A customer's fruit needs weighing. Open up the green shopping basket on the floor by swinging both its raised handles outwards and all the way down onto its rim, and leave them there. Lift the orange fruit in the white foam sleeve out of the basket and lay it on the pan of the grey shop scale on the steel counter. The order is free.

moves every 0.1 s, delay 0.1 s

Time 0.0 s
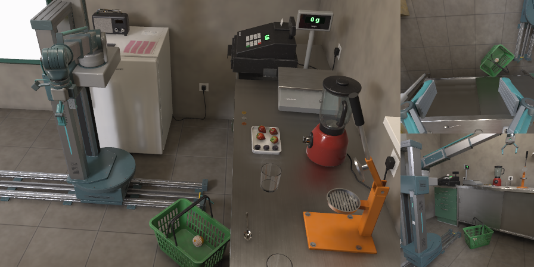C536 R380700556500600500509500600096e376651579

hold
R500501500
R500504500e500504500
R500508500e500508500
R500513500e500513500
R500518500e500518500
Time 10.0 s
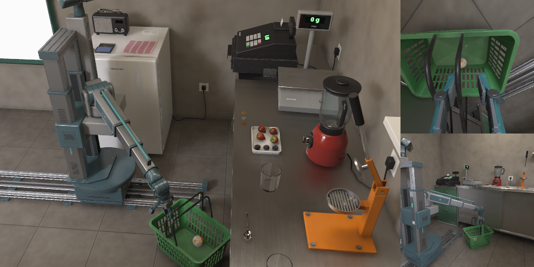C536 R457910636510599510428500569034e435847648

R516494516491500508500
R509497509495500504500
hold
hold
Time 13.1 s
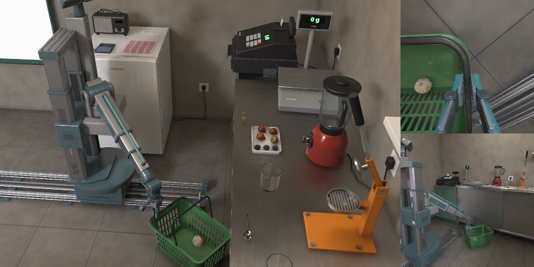C536 R433948668500600500428500569015e420878685

R516448485
R525445477
R530445472
R534447468
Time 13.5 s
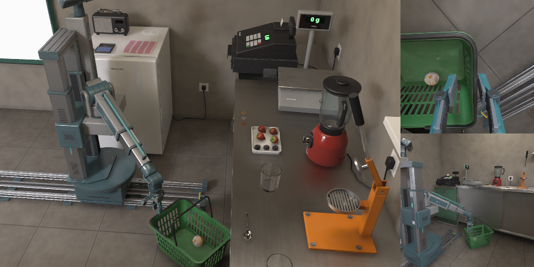C536 R438932664500600500428500569034e423864681

R535447467
R535447467
R536448466
R539454463
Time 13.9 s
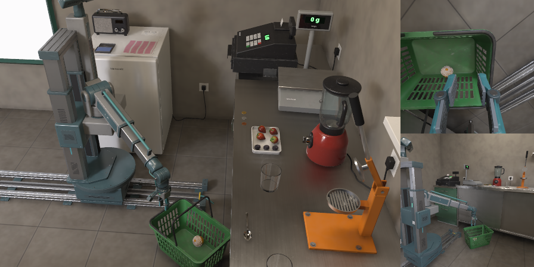C536 R449914653500600500428500569034e434849671

R543462460
R545474457
R545487458
R535504466
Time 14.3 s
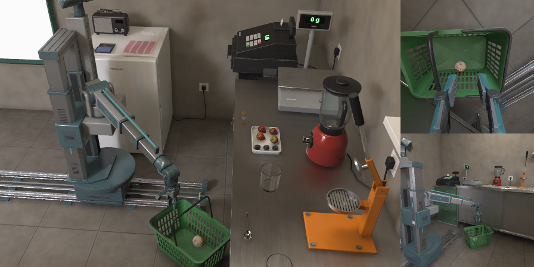C536 R463900640500600500428500569034e447838659

R524518477
R512526489
R505526495
R501518499
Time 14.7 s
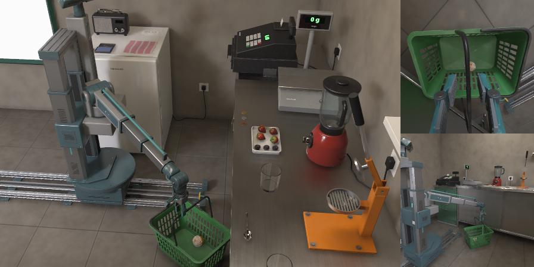C536 R473903631500600500428500569034e457841649

hold
hold
R500500500
hold
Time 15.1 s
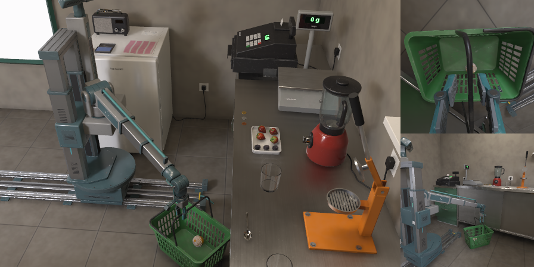C536 R473908630500600500428500569034e457845649

hold
R509499492500499500474
R519499483
R532501470
R540505462
R545512457
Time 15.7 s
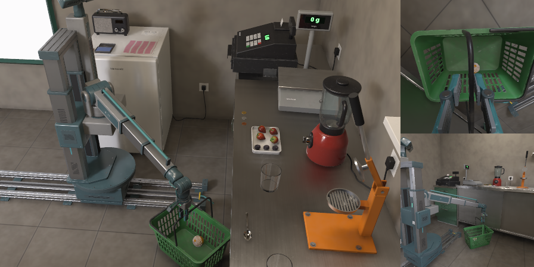C536 R478908626500600500427500569015e462845644

R547520456
R545529458500500500500
R542536461500500500497
R537544465500500500506
